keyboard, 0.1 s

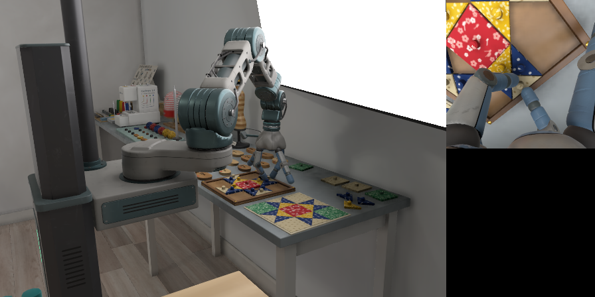R 147 433 1332, -6 100 -3, 87 7 49, 12, tips 0 -17 158, 122 0 140, 0 15 157, -121 0 141. Base. Camera 465, -1 24 97, 100 3 0

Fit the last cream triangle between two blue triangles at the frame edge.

> z4
